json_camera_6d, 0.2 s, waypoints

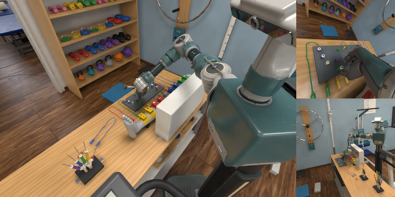R -62 -11 1091, 1 73 68, -7 -68 73, 21, tips 15 29 124, 21 65 125, 4 65 125, -13 65 121, -28 68 109. Base. Camera 1577, -1 -73 -68
{"arm": {"position": [-0.062, -0.011, 1.091], "rotation": [-0.997, 0.054, -0.050, -0.074, -0.680, 0.730], "gripper": 0.021, "thumb": [0.015, 0.029, 0.124], "index": [0.021, 0.065, 0.125], "middle": [0.004, 0.065, 0.125], "ring": [-0.013, 0.065, 0.121], "little": [-0.028, 0.068, 0.109]}, "base": [0.000, 0.000, 0.000]}

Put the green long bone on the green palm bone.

{"arm": {"position": [-0.062, -0.006, 1.094], "rotation": [-0.997, 0.054, -0.050, -0.074, -0.679, 0.730], "gripper": 0.021, "thumb": [0.015, 0.029, 0.124], "index": [0.021, 0.065, 0.125], "middle": [0.004, 0.065, 0.125], "ring": [-0.013, 0.066, 0.121], "little": [-0.027, 0.067, 0.109]}, "base": [0.000, 0.000, 0.000]}
